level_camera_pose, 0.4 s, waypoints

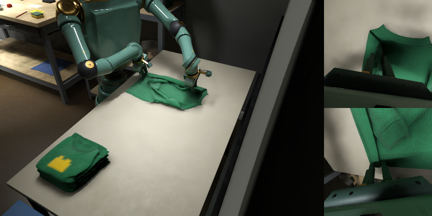R -100 736 1241, 21 90 39, -41 44 -80, 20. L 184 727 1073, 19 92 35, -42 40 -81, 22. Base. Camera 763, 1 63 77, 100 -1 0
R475684560521590539459544420020 L546682518519592535458540419022 B500500500

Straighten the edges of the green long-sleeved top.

R474682558518593534458538418024 L545679517516594529457533416026
